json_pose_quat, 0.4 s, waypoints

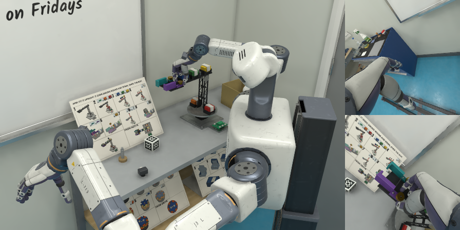R 389 -613 294, 0 1 -100, 88 -47 -1, 16, tips 14 26 125, 17 68 125, 7 45 69, -10 41 62, -21 41 56. L 599 309 332, 0 0 -100, -100 0 0, 96, tips 15 12 123, 21 -106 124, 4 -106 125, -13 -107 122, -28 -104 102. Base. Camera 121 1047 1039, 16 -86 -48, -98 -19 1
{"right": {"position": [0.389, -0.613, 0.294], "rotation": [0.005, -0.858, -0.513, -0.001], "gripper": 0.016, "thumb": [0.014, 0.026, 0.125], "index": [0.017, 0.068, 0.125], "middle": [0.007, 0.045, 0.069], "ring": [-0.010, 0.041, 0.062], "little": [-0.021, 0.041, 0.056]}, "left": {"position": [0.599, 0.309, 0.332], "rotation": [0.000, 0.707, -0.707, 0.000], "gripper": 0.096, "thumb": [0.015, 0.012, 0.123], "index": [0.021, -0.106, 0.124], "middle": [0.004, -0.106, 0.125], "ring": [-0.013, -0.107, 0.122], "little": [-0.028, -0.104, 0.102]}, "base": [0.000, 0.000, 0.000]}

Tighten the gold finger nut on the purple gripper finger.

{"right": {"gripper": 0.000, "thumb": [0.002, 0.038, 0.124], "index": [0.029, 0.056, 0.125], "middle": [0.007, 0.045, 0.068], "little": [-0.021, 0.041, 0.057]}}
